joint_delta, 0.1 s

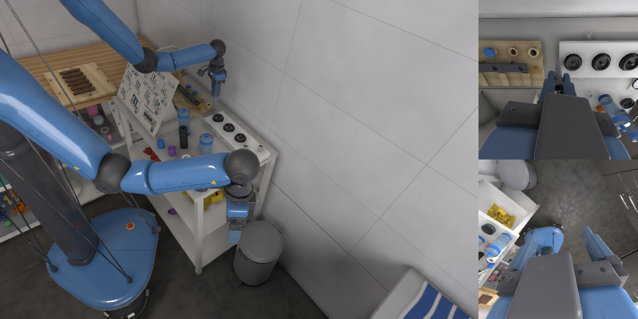R joints 9 30 85 0 -115 -9, 591 -300 270, 0 0 -100, 0 -100 0, 94. L joints 31 28 67 0 -94 -5, 534 487 158, 2 2 -100, 44 -90 -1, 17. Torso joints 845. Base. Camera 523 -698 931, 10 69 -72, 99 -4 11

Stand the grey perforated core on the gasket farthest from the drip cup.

R499500501500499501500 L462495512500492503490 B500500500
